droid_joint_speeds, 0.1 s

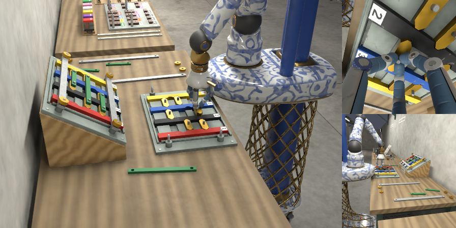R joints -89 35 -51 130 38 38 7, 298 215 62, -2 -11 -99, 100 4 -3, 3, tips 0 -10 145, 8 5 145, -7 5 144. Torso joints 584. Base. Camera 627 1478 784, -15 -85 -51, -98 18 0

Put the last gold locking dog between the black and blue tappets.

[0.38, -0.29, 0.28, 0.28, 0.38, -0.41, -0.55, 1.00, 0.000, 0.001, -0.009, 0.010, 0.007, 0.009, 0.000, 0.000, 0.000, 0.000, 0.000, 0.000, 0.00]
